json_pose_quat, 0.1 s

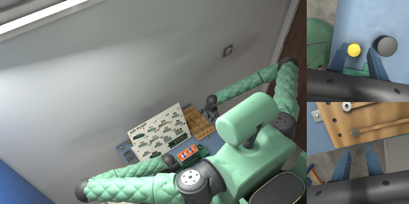R 581 -322 83, 0 0 -100, 100 0 0, 27. L 401 224 55, -1 24 -97, 100 0 -1, 37. Base. Camera -205 496 1636, 58 -28 -76, -53 -84 -10
{"right": {"position": [0.581, -0.322, 0.083], "rotation": [0.002, -0.708, -0.707, 0.000], "gripper": 0.027}, "left": {"position": [0.401, 0.224, 0.055], "rotation": [0.090, -0.701, -0.703, -0.082], "gripper": 0.037}, "base": [0.000, 0.000, 0.000]}

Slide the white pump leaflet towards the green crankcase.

{"left": {"position": [0.420, 0.247, 0.067], "rotation": [0.066, -0.694, -0.717, -0.026]}}
